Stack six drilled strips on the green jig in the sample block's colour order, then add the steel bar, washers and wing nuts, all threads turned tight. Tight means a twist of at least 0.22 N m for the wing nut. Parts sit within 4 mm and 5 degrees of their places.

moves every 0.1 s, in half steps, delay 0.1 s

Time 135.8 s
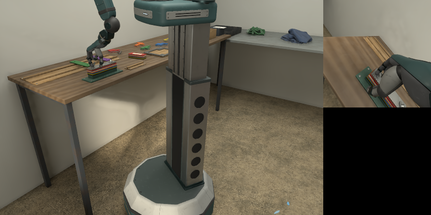C527 R412596569499600500407499538025t515517624i516571625m506543574e425456569

R494500544500512500500i500504501
R519500536500512500500i500505501
R538500523500510500500i499505500
R542500510500508500500i499504500
R539500497
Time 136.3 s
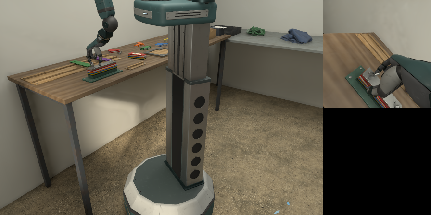C527 R414596577500600500411500546028t515517624i516578626m506543574e428457575

R528500487
R520500483500498500500i499496499
R513500487i499494499
Ri500489499
Ri501486499
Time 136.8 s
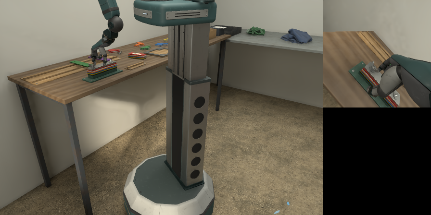C527 R418596575499600500411499546033t515517624i513587625m506543574e427458575

Ri502483499
Ri503482499
Ri503480499
Ri503479498
Ri503477498
Ri504476497
Ri504475497
Ri504474497
Ri504473496
R511500488i504472496
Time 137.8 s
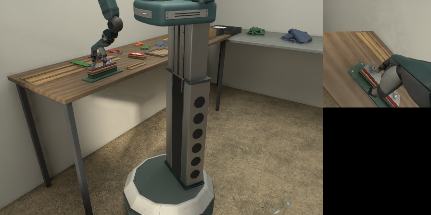C527 R418596576499600500411499547031t515517624i514582626m506543574e427458575

R514500483500496497500i504472495
R518500478i503471494
R518500475499496498500i504469494
R520500473499496498500i504467493
Ri506465493
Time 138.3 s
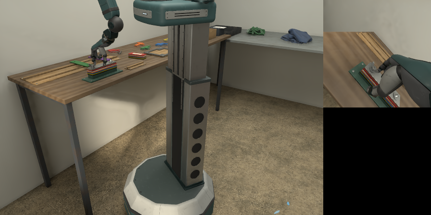C527 R418596575498600500411498545032t515517624i512585625m506543574e427458575

Ri506462492
R516500479i507460491
Ri507459490
Ri507459490
hold
hold
Ri507459490
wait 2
R516500476
hold
R518500472499494496500
R520500468
hold
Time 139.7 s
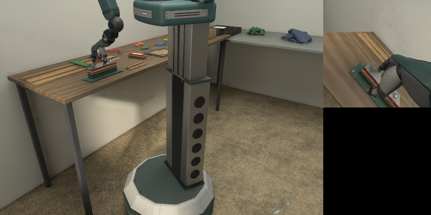C527 R418596575499600500411499545032t515517624i513585625m506543574e427458574

R519500469
hold
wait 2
Ri508459490
hold
hold
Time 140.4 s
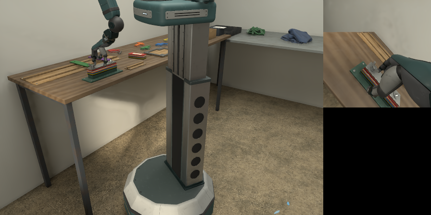C527 R419596574499600500411499545032t515517624i513585625m506543574e427458574

hold
hold
hold
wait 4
Ri503458489
hold
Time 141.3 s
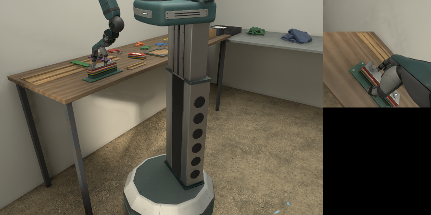C527 R419596575499600500411499546032t515517624i516585626m506543574e427458575

hold
hold
hold
hold
hold
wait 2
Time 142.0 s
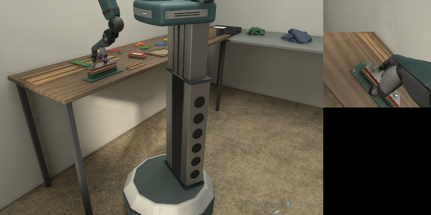C527 R419596575499600500411499545032t515517624i513585625m506543574e427458574

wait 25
Ri507459489
hold
hold
hold
hold
hold
hold
R500498490500498497500
R486494509500502497500
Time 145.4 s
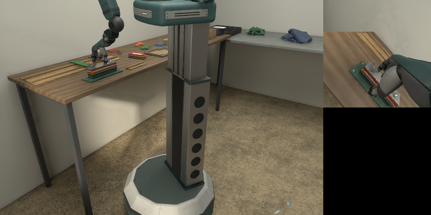C527 R419596575499600500411499546032t515517624i516584625m506543574e427458575

R488482505
R498468494i501471490
R505450488i501477492
R507442486i501482494
R499450493500500500500i497516506
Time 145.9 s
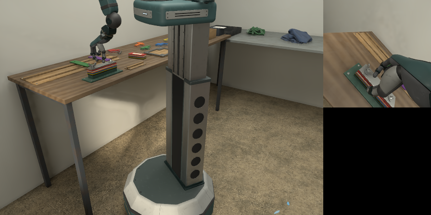C527 R417588577500600500412500547013t515517624i521547617m506543574e432447573

R497468500i495527508
R498484501i495526507
Ri496515502
hold
Ri499502500
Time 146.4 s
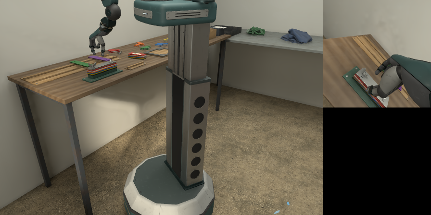C527 R417582577500600500412500547027t515517624i516575625m506543574e435442572

hold
R499500498
B497500496
B489500485
B476501471
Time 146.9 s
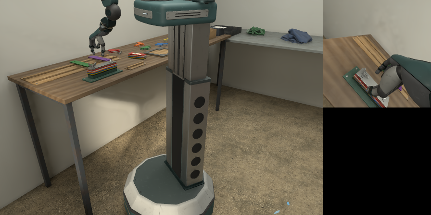C527 R418582578500600500412500548028t515517624i515576625m506543574e437442574

B464501460
R506498503 B455501453
B449502443
B445502434
R502500501 B445502433
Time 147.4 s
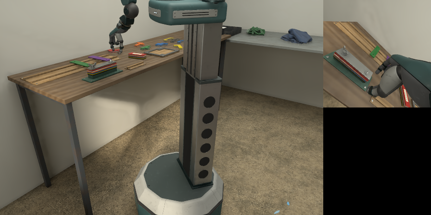C527 R447582603500600500423500564028t515517624i515576625m506543574e467442597

B448502435
B453502441
B461501451
R496500498 B472500465
B485499480
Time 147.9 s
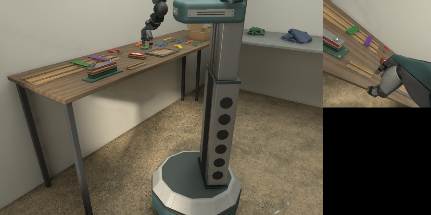C527 R485582623500600500439500579028t515517624i515576625m506543574e500442612

B497499490
B509499483
B519499466
B527498448
B533497436
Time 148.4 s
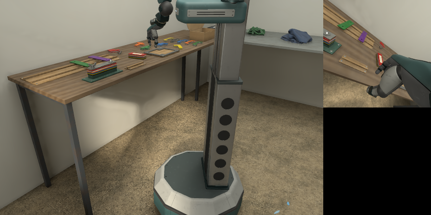C527 R487582628500600500445500583028t515517624i515576625m506543574e500442617

B537497430
B539497431
R502500500 B537497434
R502500500 B532497442
B525498456
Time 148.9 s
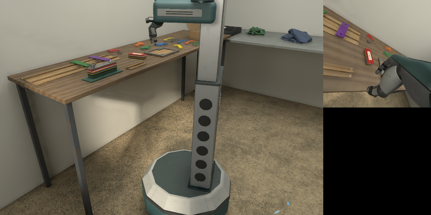C527 R488582646500600500467500595028t515517624i515576625m506543574e498442632

B516498474
R500498498
hold
hold
hold
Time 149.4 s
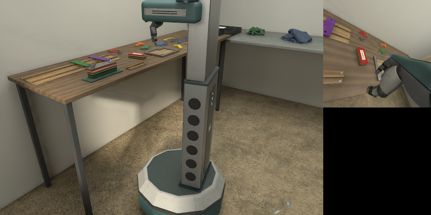C527 R489582651500600500474500596028t515517624i515576625m506543574e497442635

R498502500500500500500
hold
hold
hold
hold
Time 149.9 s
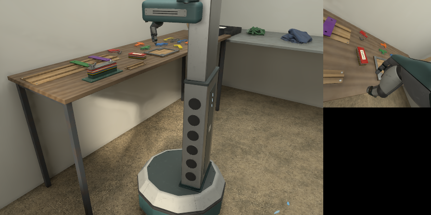C527 R489582651500600500474500596028t515517624i515576625m506543574e497442635

R496500504t500501500i500499500 B500500500
R483502517500498502500t500504500i500497500
R462506534500496502500t500501500i500499500
R434512558498494504500t500505500i500495500
R411516579498494506500t500499500i500501500
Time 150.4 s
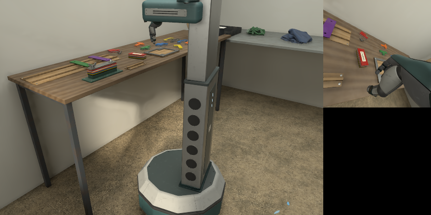C527 R485583654499600500472500596025t515519624i515575625m506543574e495443634

R400516590500494508500i500501500
R396516592500496508500
R396514592500498508500
R396516592498498508500
R396516592498500508500
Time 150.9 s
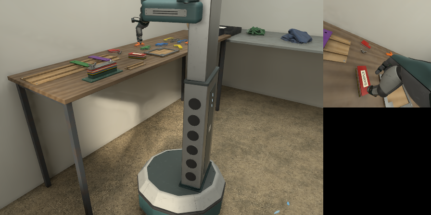C527 R460587677493600498468500595026t515519624i515575625m506543574e485449635

R396518592497502510500
R396524590499502510500
R402530588500502508500
R413542579500504508500
R428554566500504508500
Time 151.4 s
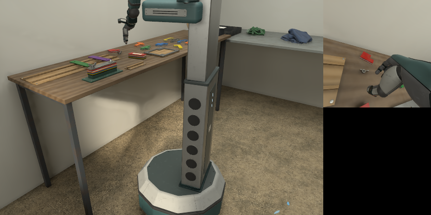C527 R431594703485599495469500595026t515518624i515575625m506543574e474471638

R455554541500504506500
R481544519
R496528506
R500516502
R502508500
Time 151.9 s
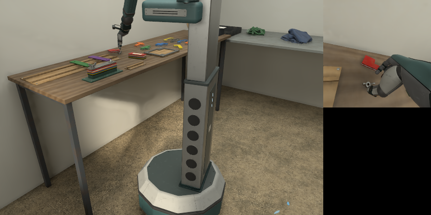C527 R422605710482598494471500596026t515518624i515575625m506543574e472486639

R502504500
hold
hold
hold
R498510496
R499520492
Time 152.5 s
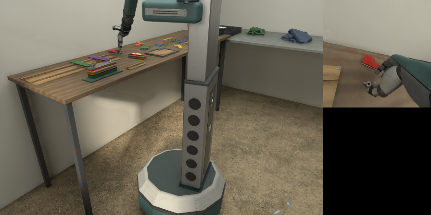C527 R422606710482598494471500596026t515518624i515575625m506543574e472486640

R499532492
R498540496500500500500t500506500i500494500
R498534498t500512500i500488500
R500522498i500488500
R500510498t500511500i500489500
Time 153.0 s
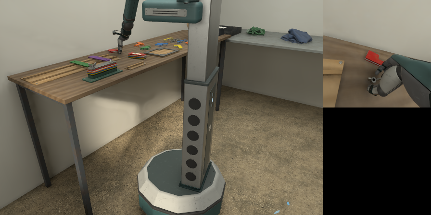C527 R422614709482598494471500596015t515525624i515568626m506543574e472494639

R500504500t500502499i500496499
Rt501507498i501492497m500500498
Rt501512497i502487496m500500497
Rt501512497
Rm500500497
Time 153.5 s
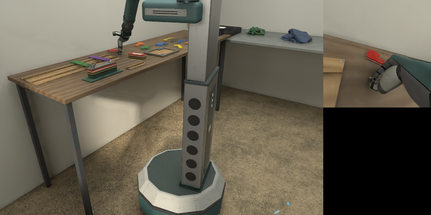C527 R422615709482598494471500596004t515532624i516559624m506543572e472494639

Rt501511497m500500497
Ri501491497m500500497
Ri502490497m500500497
R500498500m500500497
R500478498m500500497
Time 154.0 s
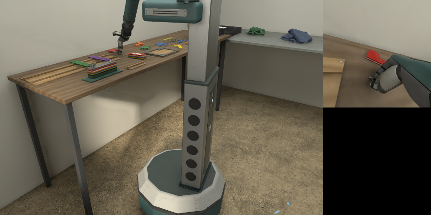C527 R422615709482598494471500596004t516533624i516558625m506544568e472494639

R500452492t501509497i501492497m500500497
R500420474500498500500t500505499i500496499m500500497
R501402448500496500500t500504499m500501498
R501410416500492500500m500501500
R503436388500488500500t500506499i500494498m500501500
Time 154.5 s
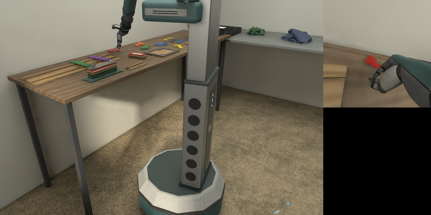C527 R422597702481598494469499595004t515532624i516560625m506544563e471471636

R504464372498486498500t501507498i501492497
R502482366498486498500t501509498i501491497m500500499
R501494362498484500500t501510497i502490497
R501498362498484500500t501511496i502490496
R503500362498482500500
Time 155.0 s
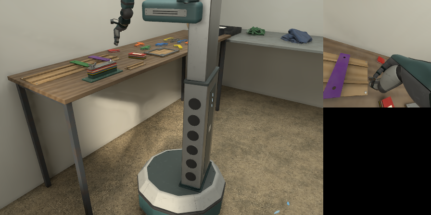C527 R424590668482598492457499590004t516533624i516559625m506545563e466455626

R503502362498480500500t501512497i502488496
R501502362498478500500
R501502362498476500500
R501500362498474500500
R500502364498472500500
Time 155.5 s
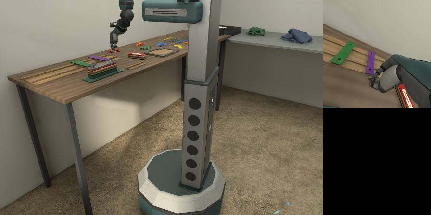C527 R425590633485598489441500580004t516533624i517559625m506545563e456451613

R500504372498472500500
R499506386498474500500
R499508414498480500500
R499510444498488500500
R498510472498494500500t501510497i501490497
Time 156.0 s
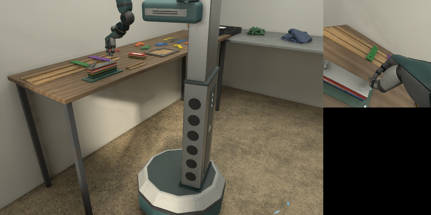C527 R426591607488598486426500567004t516533624i517559625m506545563e448453602

R497508490t501506498i500494498m500501500
R498506498t501504499m500500501
R500504498i500494498
Rt500505499m500500502
R500502500
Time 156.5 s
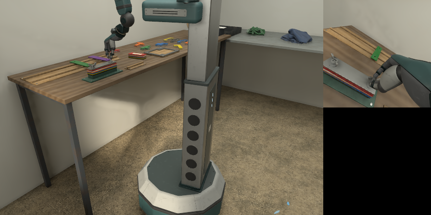C527 R426593603488598485424501565005t516532624i516559625m506545564e446455600

hold
hold
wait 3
R498498502
hold
hold
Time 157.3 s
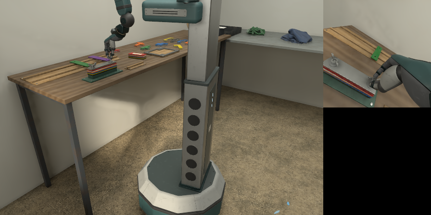C527 R426594603488598485424501565005t516532625i516559625m506545565e446455600

hold
R502502498502498500500
R504502496502496498500
R504504498
R502504500
R500506500
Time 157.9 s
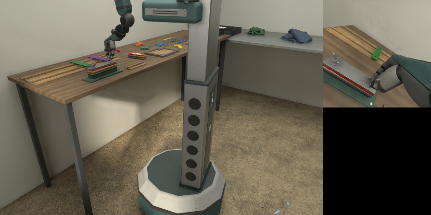C527 R426594603489598485423501564005t516532625i516559625m506545565e446455601

R500506500
R500506500
R502506500
Rt499506498
Rt499507498i501493498
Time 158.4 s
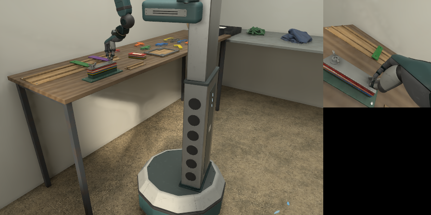C527 R426595603489598486423501564004t516533624i516559625m506545565e446457601

Rt499508497i501491497m500500499
R500502500t500509497i502490497
Rt500511497i502488496m500500498
R500504500t500512497i502487496
R500506500
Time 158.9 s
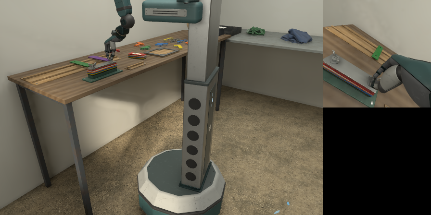C527 R426595603489598485423501564004t515533624i516559625m506545563e446457601

R500508500
hold
hold
Rt500508498i502490497
Rt500503499i501497499
